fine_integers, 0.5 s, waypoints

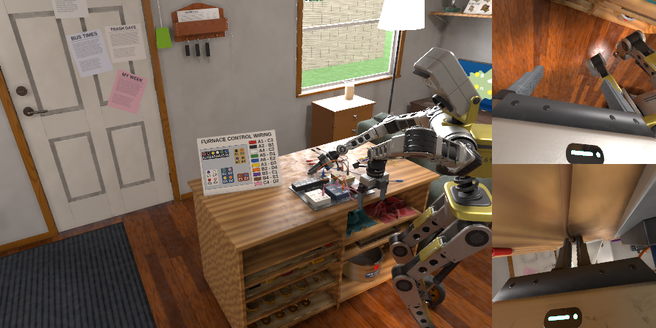R 631 -296 16, 75 33 -57, -40 92 0, 11. L 331 190 170, 0 0 -100, -72 -70 0, 110. Base. Camera 426 1515 990, 28 -85 -45, -96 -28 -5
63098,-29554,1591,-4471,21445,2365,1060,33067,19046,16951,-28915,12178,-23,11000,0,0,0

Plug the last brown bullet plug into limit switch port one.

61464,-28424,19806,-9801,24371,2791,0,33068,19048,16951,-28916,12179,-22,11000,0,-1,3
